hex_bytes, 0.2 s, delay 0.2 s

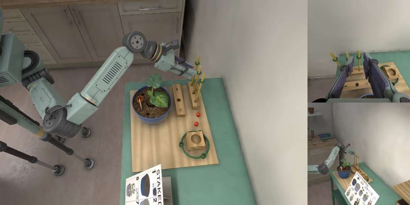R 118 590 486, 82 57 -3, -3 0 -100, 26. Base. Camera 881, -3 87 50, 100 4 0

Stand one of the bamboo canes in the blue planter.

80880491B800800800C88800800800
